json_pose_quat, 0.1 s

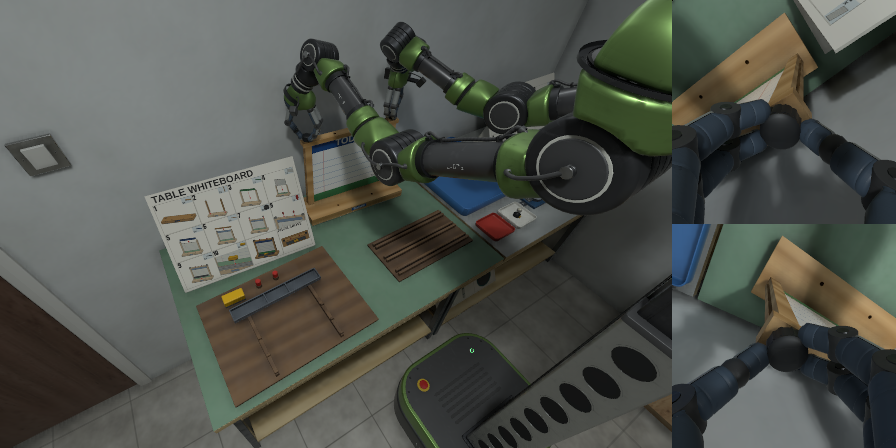R 741 -29 315, -5 7 -100, -54 84 9, 18, tips 0 -18 145, 12 18 146, -12 17 146. L 767 282 315, -7 -6 -100, 70 70 -9, 19, tips 0 18 145, 12 -17 146, -12 -18 147. Base. Camera -37 666 874, 58 -36 -73, -52 -86 1
{"right": {"position": [0.741, -0.029, 0.315], "rotation": [0.014, 0.282, -0.958, -0.043], "gripper": 0.018, "thumb": [0.000, -0.018, 0.145], "index": [0.012, 0.018, 0.146], "middle": [-0.012, 0.017, 0.146]}, "left": {"position": [0.767, 0.282, 0.315], "rotation": [0.019, -0.383, -0.923, 0.043], "gripper": 0.019, "thumb": [0.000, 0.018, 0.145], "index": [0.012, -0.017, 0.146], "middle": [-0.012, -0.018, 0.147]}, "base": [0.000, 0.000, 0.000]}

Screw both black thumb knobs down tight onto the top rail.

{"right": {"position": [0.741, -0.029, 0.316], "rotation": [0.006, 0.107, -0.993, -0.040], "gripper": 0.003, "thumb": [0.000, -0.015, 0.144], "index": [0.012, 0.016, 0.145], "middle": [-0.012, 0.015, 0.145]}, "left": {"position": [0.768, 0.281, 0.316], "rotation": [0.024, -0.545, -0.837, 0.036], "gripper": 0.004, "thumb": [0.000, 0.015, 0.144], "index": [0.012, -0.015, 0.145], "middle": [-0.012, -0.015, 0.146]}}
